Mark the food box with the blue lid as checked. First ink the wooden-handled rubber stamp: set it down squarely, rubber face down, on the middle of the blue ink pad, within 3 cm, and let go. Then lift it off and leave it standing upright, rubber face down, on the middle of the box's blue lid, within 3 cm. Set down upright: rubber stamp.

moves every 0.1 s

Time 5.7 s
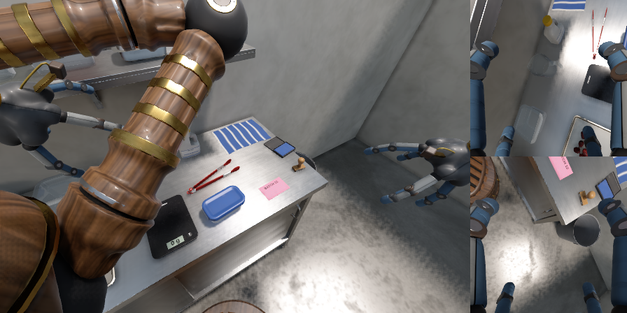C545 R626617345467589531566498575195t500390679i609500679m500609679r391500679e670591227 L402574348507578562600496493195t500610679i610500679m500390679r390500679e491518346

R498499499 L498500499
R496500501500501500500t500506500i494500500m500494500r506500500
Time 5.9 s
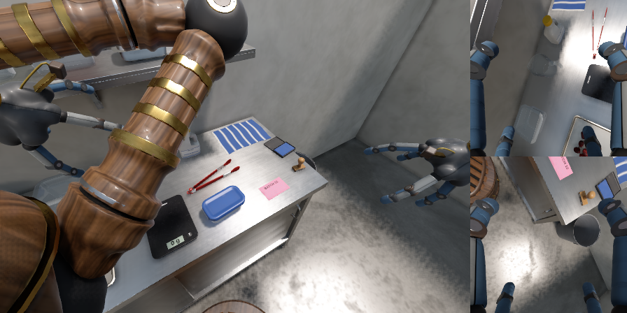C545 R626617345467589531566498575195t500391679i609500679m500609679r391500679e670591227 L402574348507578562600496493195t500610679i610500679m500390679r390500679e490518346

R493501505500504501500t500512500i489500500m500489500r511500500
R489503509500507502500t500511500i489500500m500489500r511500500
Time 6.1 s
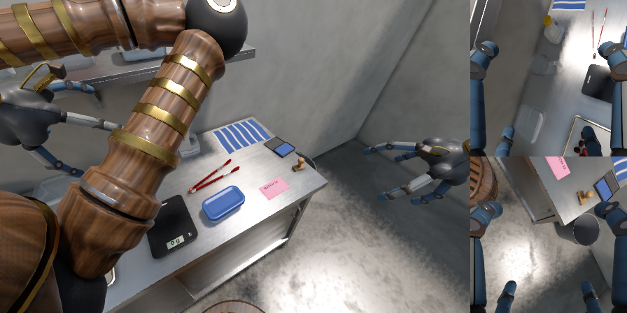C545 R624618346467589533569499572182t500399679i601500679m500601679r399500679e669592228 L402574348507578562600496493195t500610679i610500679m500390679r390500679e490518346

R486505513501510503500t500509500i489500500m500489500r511500500
R483507516501513504500t500506500i489500500m500489500r511500500
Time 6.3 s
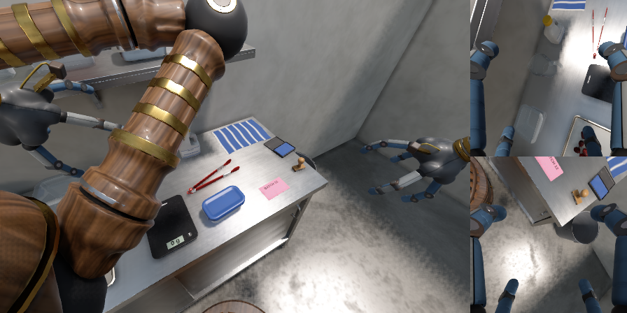C545 R621619350467588536575501566172t500404679i595500679m500595679r405500679e669593230 L402574348507578562600496493195t500610679i610500679m500390679r390500679e491518346

R480508517501514505500t500505500i489500500m500489500r511500500 L499500499
R479509518502514505500t500505500i489500500m500489500r511500500e496511512
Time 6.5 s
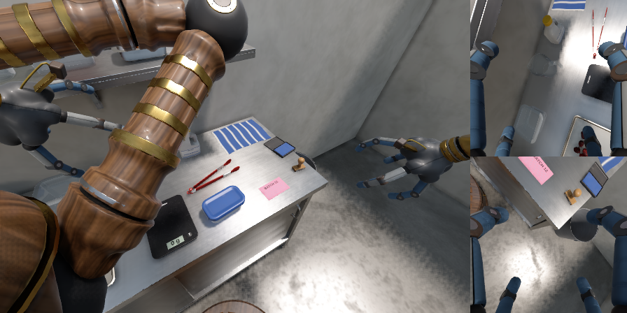C545 R617621354468586540582504557161t500407679i588500679m500588679r412500679e668596232 L402574348507578562600496493195t500610679i610500679m500390679r390500679e491518346

R480510518502514505500t500507500i489500500m500489500r511500500e496511511
R480510517502513506500t500508500i489500500m500489500r511500500
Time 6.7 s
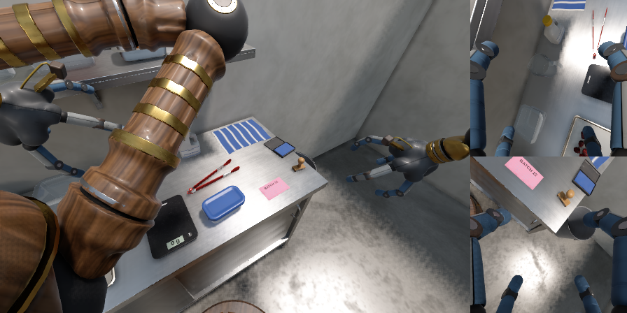C545 R613624359469584544587507548150t500412679i582500679m500582679r418500679e668598235 L402574348507578562600496493195t500610679i610500679m500390679r390500679e491518346

R480510517502513506500t500508500i489500500m500489500r511500500
R480511517501514506500t500508500i489500500m500489500r511500500
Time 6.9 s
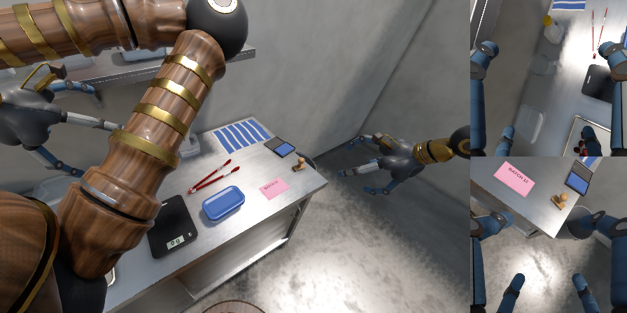C545 R608626363470583548592511539139t500417679i575500679m500575679r425500679e666602237 L402574348507578562600496493195t500610679i610500679m500390679r390500679e491518346

R480511517501514506500t500509500i489500500m500489500r511500500
R480512516502513507500t500509500i490500500m500490500r510500500e491519512
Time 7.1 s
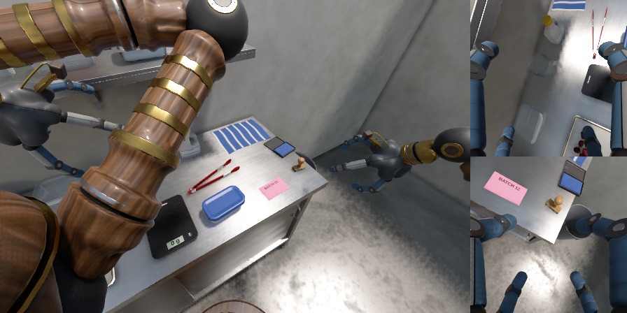C545 R604629367471581551595516529127t500422679i569500679m500569679r431500679e665606240 L402574348507578562600496493195t500610679i610500679m500390679r390500679e491518346

R480512516502513507500t500509500i495500500m500495500r505500500e491519511
R480513516502513507500t500509500i496500500m500496500r504500500e489521512
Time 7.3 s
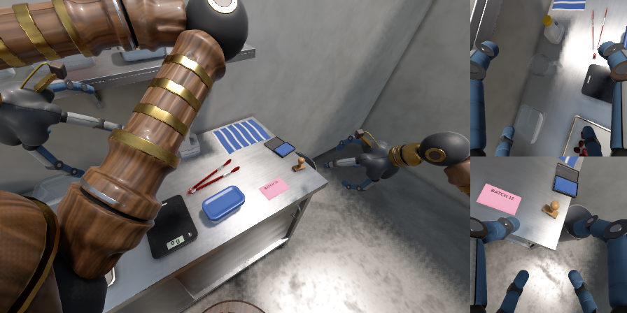C545 R600632371472579555596521519118t500428679i565500679m500565679r435500679e663610243 L402574348507578562600496493195t500610679i610500679m500390679r390500679e491518346

R481513516502513507500t500501500
R481514516502512507500t500510498i481500496m500481496r519500496
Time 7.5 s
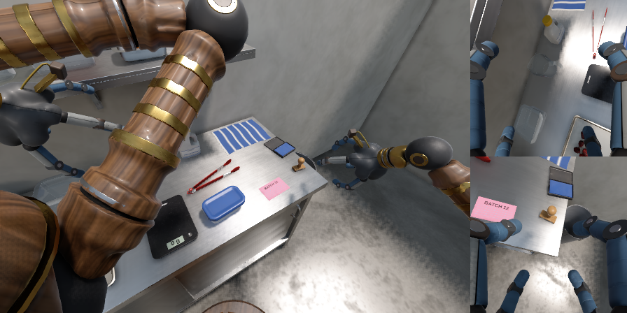C545 R596636375473576559596527510114t500430679i564500679m500564679r436500679e660615245 L402574348507578562600496493195t500610679i610500679m500390679r390500679e491518346

R482514517503512508500t500503500i499500500m500499500r501500500
R482515516503513508500t500505500i502500500m500502500r498500500
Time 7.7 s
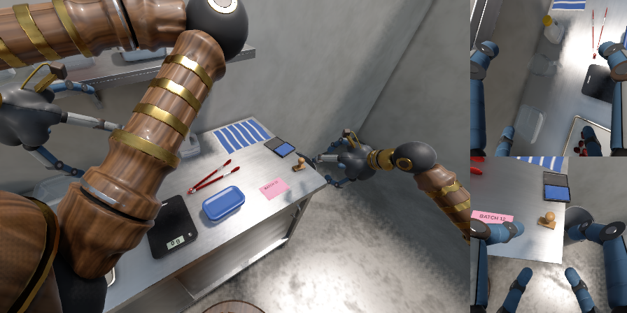C545 R593639379474574563594533501102t500435679i557500678m500557678r443500678e656621247 L402574348507578562600496493195t500610679i610500679m500390679r390500679e491518346

R482516516502513508500t500501500e482527510
R483517516502512509500t500502500e481526508
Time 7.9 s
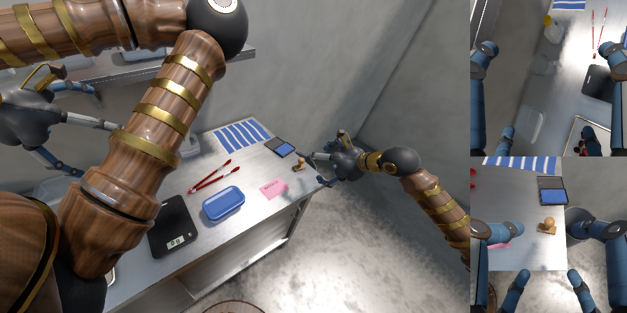C545 R589643383475571566592539492107t500436679i562500679m500562679r438500679e652627249 L402574348507578562600496493195t500610679i610500679m500390679r390500679e491518346

R485518516503511509500
R487517514503511508500
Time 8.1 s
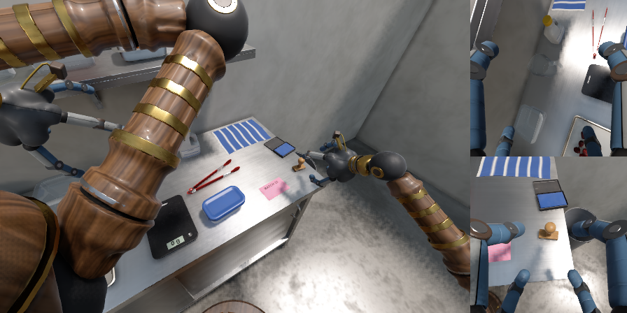C545 R586647387476568569588546485106t500437679i563500679m500563679r437500679e648633250 L402574348507578562600496493195t500610679i610500679m500390679r390500679e491518346

R489516512502510507500
R492514510502508506500
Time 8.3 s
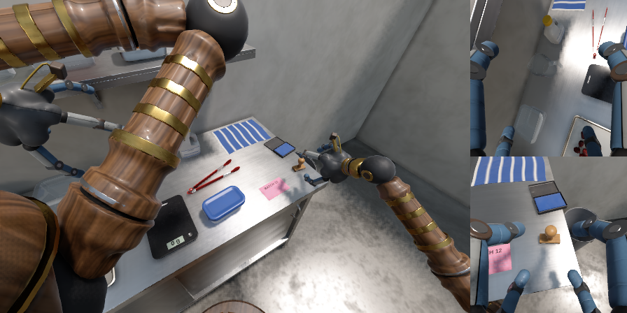C545 R584650390477566571584551480106t500437679i563500679m500563679r437500679e642639251 L402574348507578562600496493195t500610679i610500679m500390679r390500679e491518346

R495511508502506505500e487515501
R497507504501504503500
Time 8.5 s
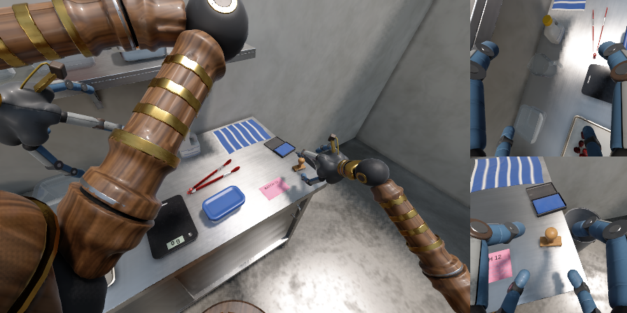C545 R583652392478565573581554477106t500437679i563500679m500563679r437500679e639643251 L402574348507578562600496493195t500610679i610500679m500390679r390500679e491518346

hold
hold
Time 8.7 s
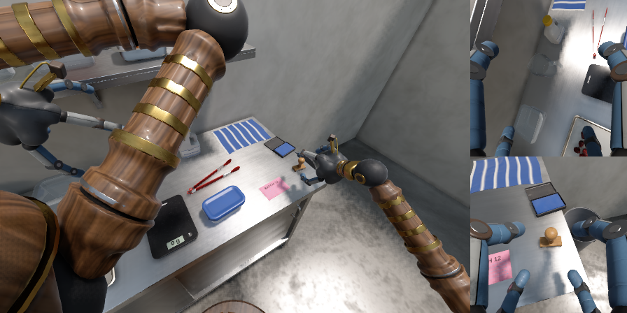C545 R583653392478564573581554476106t500437679i563500679m500563679r437500679e639644251 L402574348507578562600496493195t500610679i610500679m500390679r390500679e491518346

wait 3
R499498499
hold
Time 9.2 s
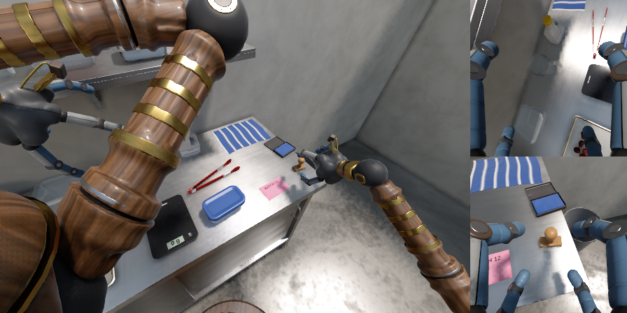C545 R583652392478564573581554476106t500437679i563500679m500563679r437500679e639644251 L402574348507578562600496493195t500610679i610500679m500390679r390500679e491518346

hold
R499500500
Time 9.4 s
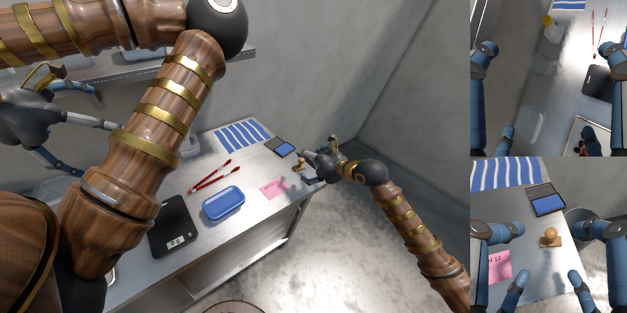C545 R583652392478564573581554476106t500437679i563500679m500563679r437500679e639644251 L402574348507578562600496493195t500610679i610500679m500390679r390500679e491518346

R499503504t500506500i494500500m500494500r506500500
R498506509t500512500i488500500m500488500r512500500
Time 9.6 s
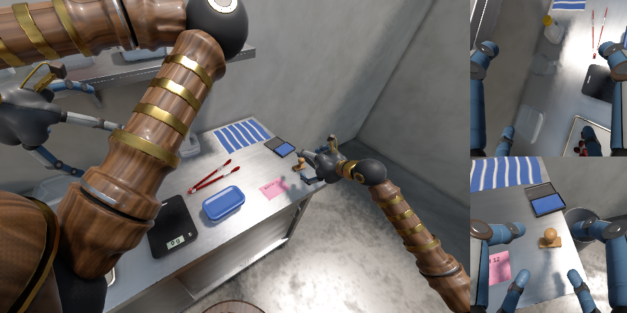C545 R583654393478565573581554476101t500440679i560500679m500560679r440500679e638644252 L402574348507578562600496493195t500610679i610500679m500390679r390500679e491518346

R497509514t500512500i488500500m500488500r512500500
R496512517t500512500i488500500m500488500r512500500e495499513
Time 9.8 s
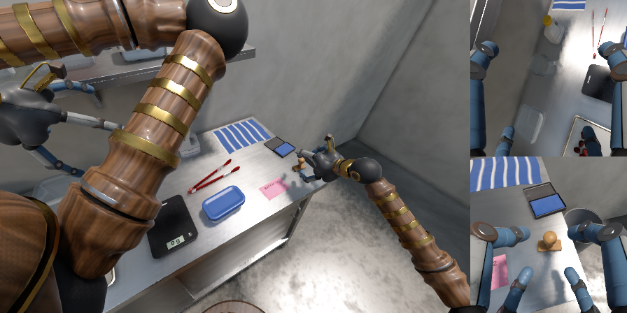C545 R583656397478565573581554476084t500448679i552500679m500552679r448500679e637644254 L402574348507578562600496493195t500610679i610500679m500390679r390500679e491518346

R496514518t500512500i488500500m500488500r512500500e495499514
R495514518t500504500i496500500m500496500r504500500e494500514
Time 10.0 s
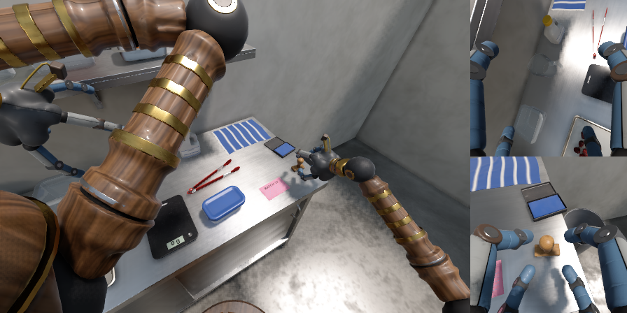C545 R582660401478565573581554476070t500456679i546500679m500546679r454500679e636644257 L402574348507578562600496493195t500610679i610500679m500390679r390500679e491518346

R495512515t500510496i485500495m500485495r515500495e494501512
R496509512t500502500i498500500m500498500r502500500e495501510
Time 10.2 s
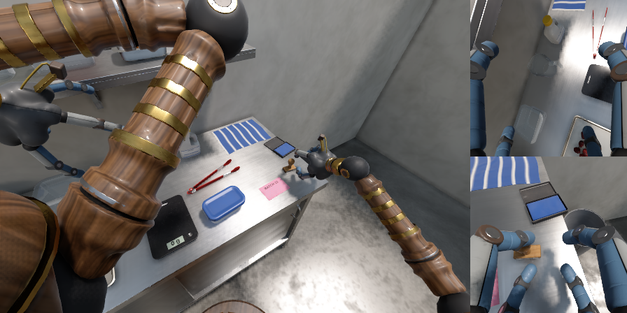C545 R581663405478565573581554476061t500459677i540500677m500540677r460500677e635644259 L402574348507578562600496493195t500610679i610500679m500390679r390500679e491518346

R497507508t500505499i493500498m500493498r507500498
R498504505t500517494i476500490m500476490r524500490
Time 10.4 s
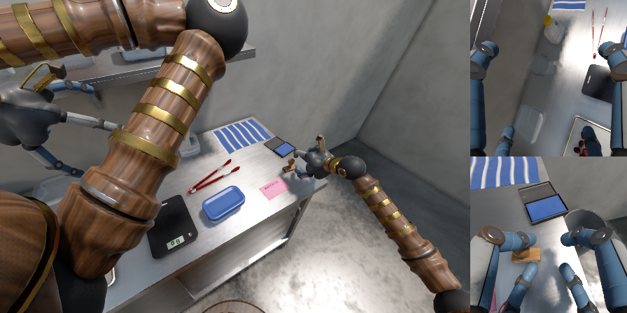C545 R580664406478565573581554476058t500461678i538500677m500538677r462500677e634644261 L402574348507578562600496493195t500610679i610500679m500390679r390500679e491518346

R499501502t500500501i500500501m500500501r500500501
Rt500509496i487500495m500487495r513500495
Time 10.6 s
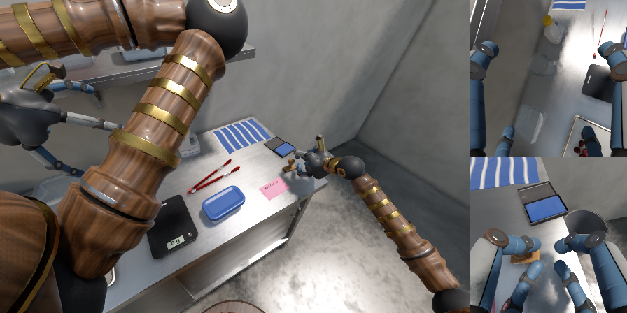C545 R580664407478564573581554476042t500467676i529500674m500529674r471500674e634644262 L402574348507578562600496493195t500610679i610500679m500390679r390500679e491518346

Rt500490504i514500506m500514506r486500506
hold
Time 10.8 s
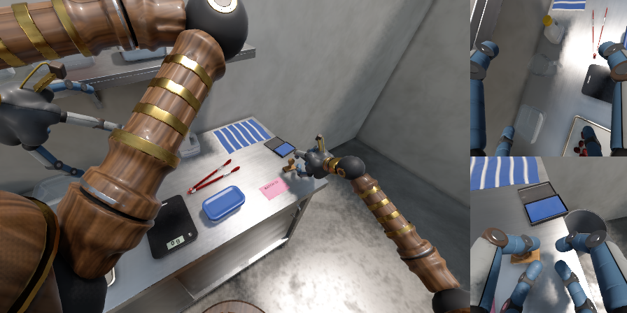C545 R580664407478564573581554476046t500465676i531500675m500531675r469500675e634644262 L402574348507578562600496493195t500610679i610500679m500390679r390500679e491518346

Rt500493504i511500505m500511505r489500505
R498495496i504500502m500504502r496500502
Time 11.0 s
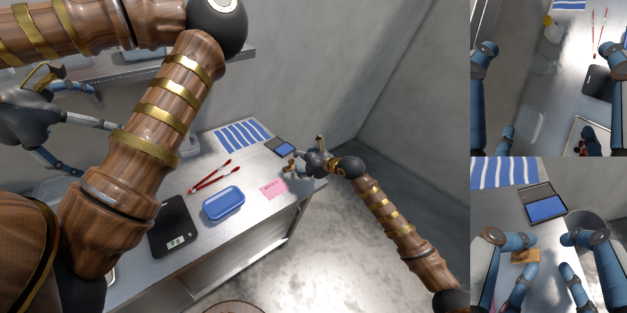C545 R580664407478564573581554476058t500461679i539500678m500539678r461500678e634644261 L402574348507578562600496493195t500610679i610500679m500390679r390500679e491518346

R496491493t500496501i505500501m500505501r495500501
R493487488t500490500i510500500m500510500r490500500
